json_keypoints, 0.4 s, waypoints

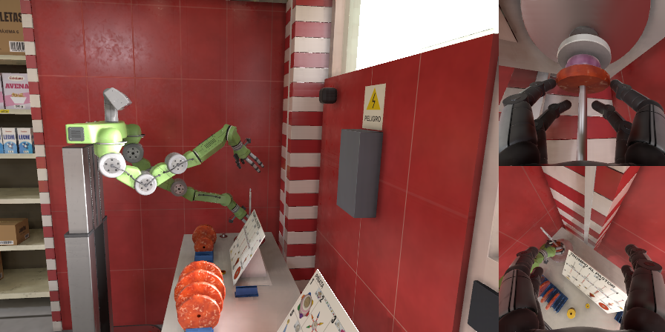R 740 80 554, 50 41 -76, 63 -78 0, 126, tips 18 -74 147, 18 74 147, -18 74 147, -18 -74 147. L 780 342 121, 67 17 -72, -25 97 -1, 80, tips 19 49 147, 18 -47 147, -18 -24 145, -18 24 145. Base. Camera 538 -1669 864, 11 98 -17, 99 -11 1
{"right": {"points": [680.3, 30.6, 645.7, 694.0, 136.2, 554.1, 786.2, 22.9, 553.7], "thumb": [18.4, -73.9, 146.7], "index": [18.4, 73.7, 146.7], "middle": [-18.4, 73.7, 146.7], "ring": [-18.4, -73.7, 146.7]}, "left": {"points": [699.8, 321.2, 207.6, 767.3, 390.2, 120.4, 792.8, 293.2, 121.2], "thumb": [19.3, 49.5, 146.6], "index": [18.4, -46.8, 146.9], "middle": [-18.4, -24.5, 144.9], "ring": [-18.4, 24.2, 144.8]}, "base": [0.0, 0.0, 0.000]}

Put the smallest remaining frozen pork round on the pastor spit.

{"right": {"points": [680.4, 30.8, 645.6, 694.1, 136.5, 554.1, 786.3, 23.2, 553.6], "thumb": [18.4, -73.8, 146.7], "index": [18.4, 73.6, 146.7], "middle": [-18.4, 73.6, 146.7], "ring": [-18.4, -73.6, 146.7]}, "left": {"points": [699.6, 321.1, 208.7, 764.9, 398.4, 121.4, 794.9, 284.6, 122.3], "thumb": [18.2, 57.5, 146.7], "index": [18.4, -55.5, 146.5], "middle": [-18.4, -52.7, 146.4], "ring": [-18.4, 52.9, 146.2]}, "base": [0.1, 0.1, 0.000]}
